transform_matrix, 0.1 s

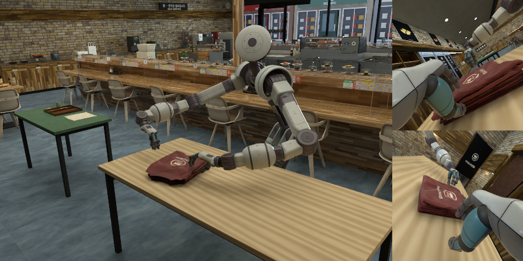R 846 -56 107, -8 30 -95, -23 92 31, 60, tips 22 17 153, 30 98 154, 6 98 154. L 645 328 80, 45 -47 -76, -53 54 -65, 45, tips 21 -25 153, 30 -90 154, 6 -91 154. Base. Camera 1092 2137 909, -23 -92 -30, -97 25 -4
right matrix: -0.970 -0.229 -0.079 0.846 -0.242 0.924 0.297 -0.056 0.005 0.307 -0.952 0.107; gripper: 0.060; thumb: 0.022 0.017 0.153; index: 0.030 0.098 0.154; middle: 0.006 0.098 0.154
left matrix: -0.718 -0.530 0.451 0.645 -0.696 0.539 -0.474 0.328 0.009 -0.655 -0.756 0.080; gripper: 0.045; thumb: 0.021 -0.025 0.153; index: 0.030 -0.090 0.154; middle: 0.006 -0.091 0.154
base: 0.000 0.000 0.000

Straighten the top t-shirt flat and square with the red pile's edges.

right gripper: 0.061; middle: 0.006 0.099 0.155
left matrix: -0.718 -0.534 0.447 0.634 -0.696 0.543 -0.469 0.318 0.008 -0.648 -0.762 0.080; thumb: 0.021 -0.026 0.153
